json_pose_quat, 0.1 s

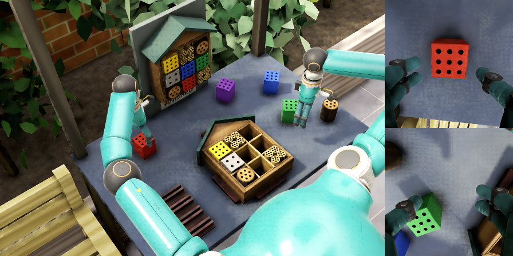R 376 -397 106, -2 0 -100, -41 91 1, 70, tips 0 -44 145, 12 43 146, -12 44 146. L 659 68 96, 1 -6 -100, -100 -9 -1, 71, tips 0 45 145, 12 -44 146, -12 -44 146. Base. Camera -215 451 1222, 54 -36 -76, -61 -79 -5
{"right": {"position": [0.376, -0.397, 0.106], "rotation": [0.007, 0.211, -0.978, -0.002], "gripper": 0.070, "thumb": [0.000, -0.044, 0.145], "index": [0.012, 0.043, 0.146], "middle": [-0.012, 0.044, 0.146]}, "left": {"position": [0.659, 0.068, 0.096], "rotation": [0.019, 0.737, -0.675, 0.026], "gripper": 0.071, "thumb": [0.000, 0.045, 0.145], "index": [0.012, -0.044, 0.146], "middle": [-0.012, -0.044, 0.146]}, "base": [0.000, 0.000, 0.000]}

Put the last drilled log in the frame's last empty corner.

{"right": {"position": [0.372, -0.455, 0.104], "rotation": [0.007, 0.253, -0.967, -0.002], "gripper": 0.071, "thumb": [0.000, -0.045, 0.145], "index": [0.012, 0.044, 0.146]}, "left": {"gripper": 0.072}}
